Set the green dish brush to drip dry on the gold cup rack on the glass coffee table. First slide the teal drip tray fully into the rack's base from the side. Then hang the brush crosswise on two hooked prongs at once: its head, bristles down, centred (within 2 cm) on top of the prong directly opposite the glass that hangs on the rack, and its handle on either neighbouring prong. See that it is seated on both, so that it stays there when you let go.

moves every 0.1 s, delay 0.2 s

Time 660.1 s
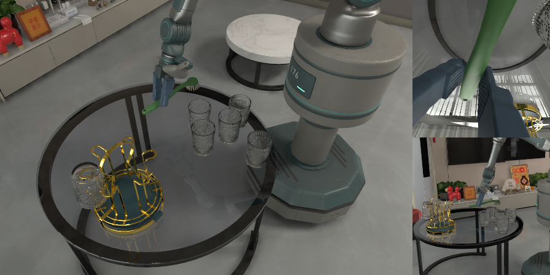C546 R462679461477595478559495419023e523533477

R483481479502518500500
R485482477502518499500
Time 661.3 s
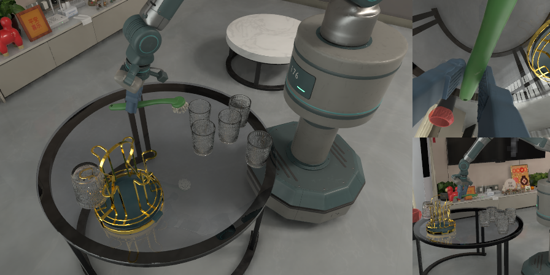C546 R445659428475597507480502402023e529534449

R493489467500520498500
R492492467500519498500
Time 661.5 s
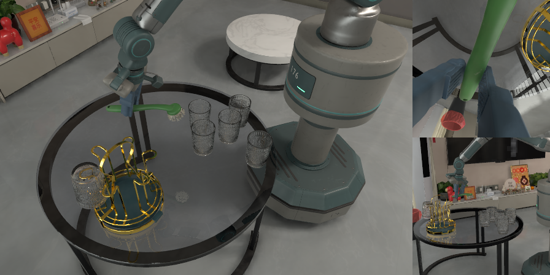C546 R444657421478597511467503406023e529539445

R491495469500518499500
R492501473500514499500
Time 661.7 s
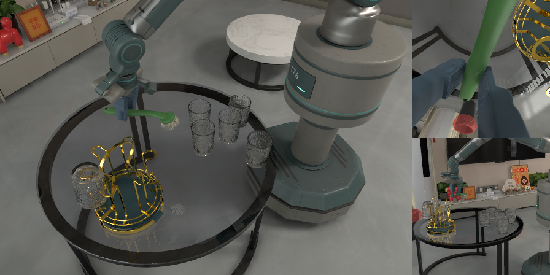C546 R442655416481597514456504410023e528542443

R494505480
R496505488499502500500
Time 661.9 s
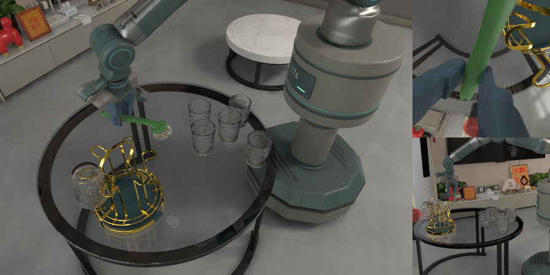C546 R440655408485597517443505418023e527554437

hold
hold
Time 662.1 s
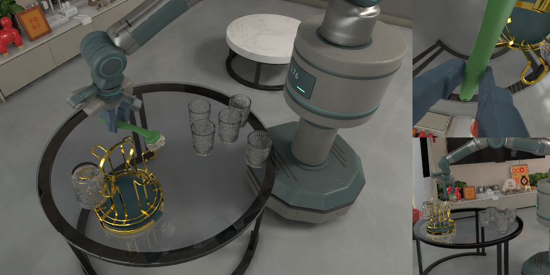C546 R439656404486597518440506420023e526559435

hold
hold
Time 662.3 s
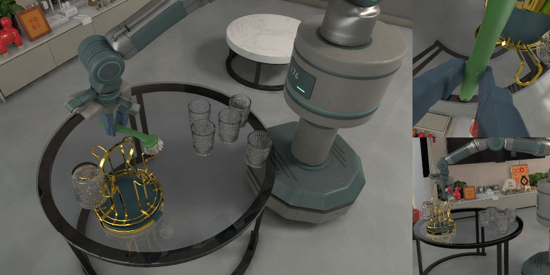C546 R438657403486597517440505421023e526559435

hold
hold
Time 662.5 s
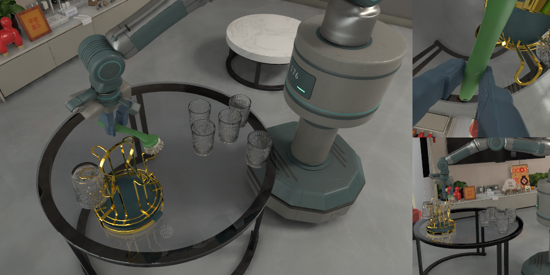C546 R438657403486598517440505420023e526559435

hold
R499502500500501500500
R498505499
R497508498499501500500
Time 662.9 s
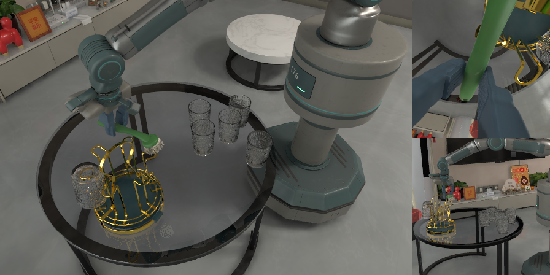C546 R438657403486598517439505421023e526560435

R498507498499501501500
R499507499
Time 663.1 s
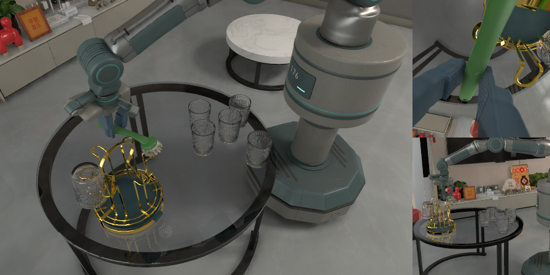C546 R437658403486598517439505421023e526562435

R500505499
R501505501
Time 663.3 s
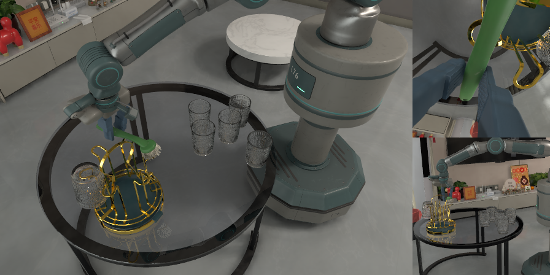C546 R437661402485598517438504422023e525565435

R501504501
R501501501
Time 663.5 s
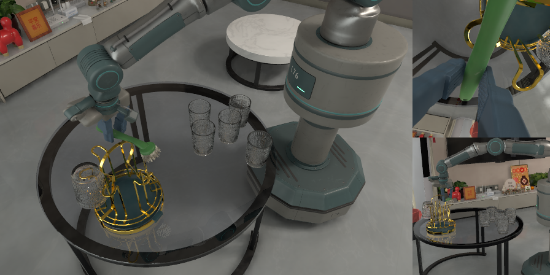C546 R437662402485597517438504422023e525567435

R501499501
hold
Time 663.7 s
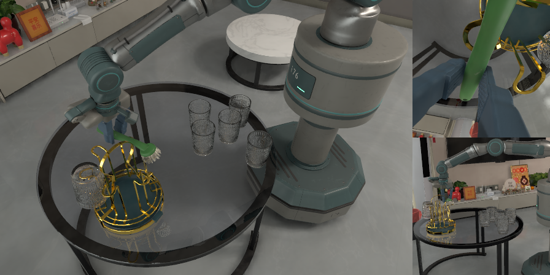C546 R437663402486598517438504422023e525567435

hold
R501499501500500500515
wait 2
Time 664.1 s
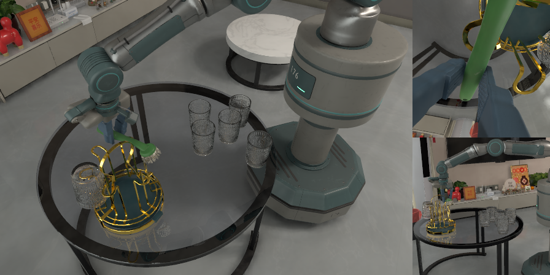C546 R437663402486598517438504422023e525568435

hold
R501497500
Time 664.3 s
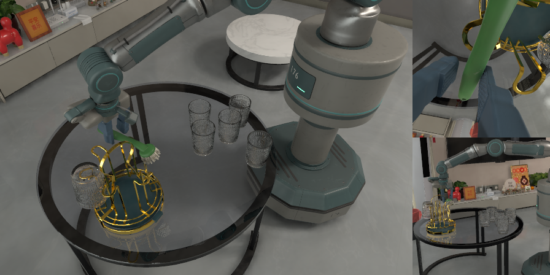C546 R437663402486598517438504422038e525568435

R499496498
R499490498
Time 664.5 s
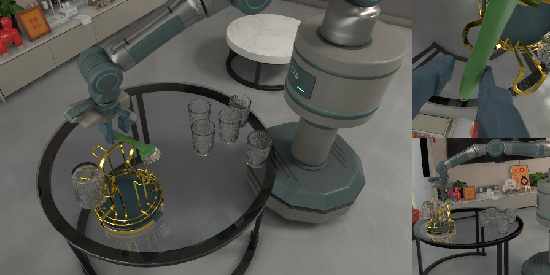C546 R437663402486598517438504422038e525568435

R500482499
R503470503
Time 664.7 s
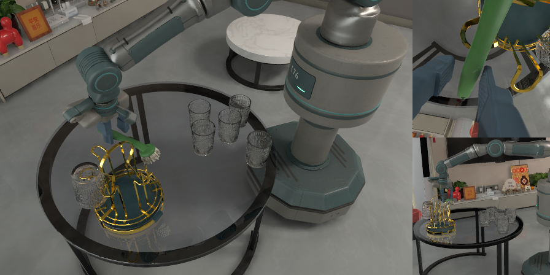C546 R436662401486598517438504422038e525569435

R507462509
R510456514
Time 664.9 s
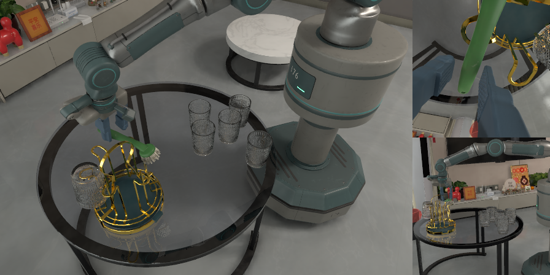C546 R436658401486598517438504422038e525568435

R512455516
R511461515
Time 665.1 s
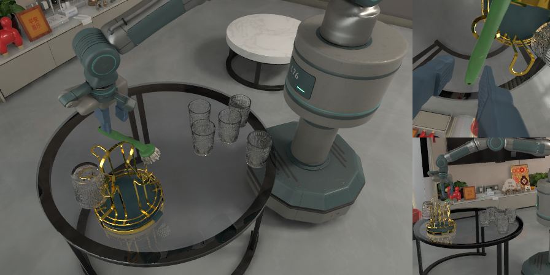C546 R438648404485598516438504422038e527554436

R509471511
R506483507
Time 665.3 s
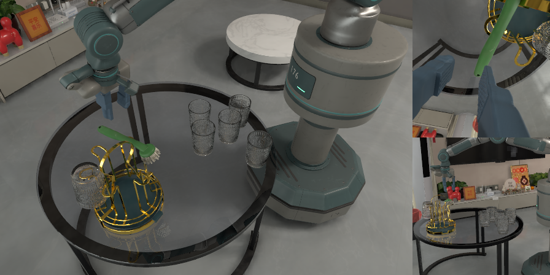C546 R440639407485598516438504422038e529544439

hold
R501498502
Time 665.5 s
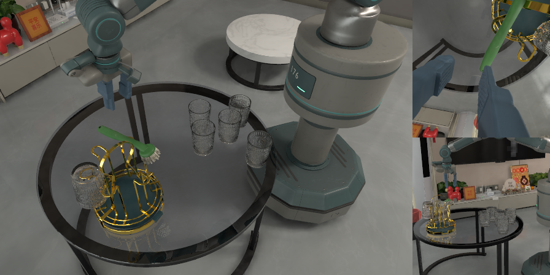C546 R441636408485598516438504421038e531540440

hold
hold
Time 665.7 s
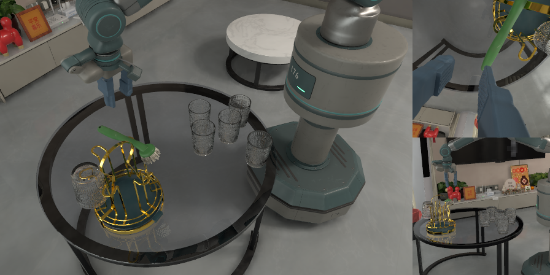C546 R441636408486598516438504422038e530540440

hold
hold
